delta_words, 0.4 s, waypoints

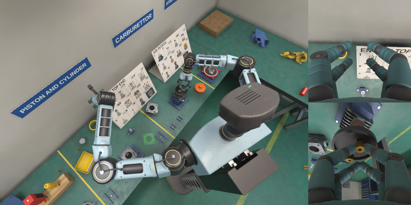R 208 948 580, -6 92 -38, 99 0 -16, 8, tips 18 -12 130, 19 13 130, -19 6 127, -19 -4 127. L -328 804 422, -49 77 41, 64 0 77, 26, tips 18 21 131, 19 -21 131, -19 -22 131, -19 21 131. Base. Camera 1144, 0 90 44, 100 0 0

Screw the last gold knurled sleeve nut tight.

R left 2 up 1 cw 11 close 8t500531478i500455461m500464468r500535468 L near 1 close 1t501500500i500499500m500500500r500500499 B500500500
